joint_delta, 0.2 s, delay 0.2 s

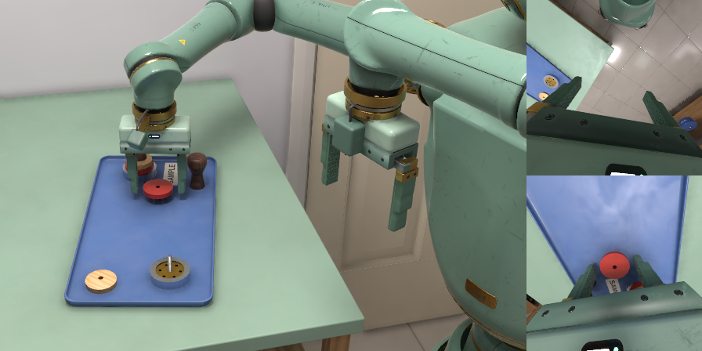R joints 112 80 -104 104 -121 102 -63, 455 -456 30, 0 0 -100, 82 -58 0, 67. L joints 135 8 -93 95 -92 108 -129, 411 -28 229, 0 0 -100, 0 100 0, 110. Torso joints 232. Base. Camera 1018 554 775, -52 -67 -53, -80 60 3

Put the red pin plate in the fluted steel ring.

R497500500498502497501471 B500500500
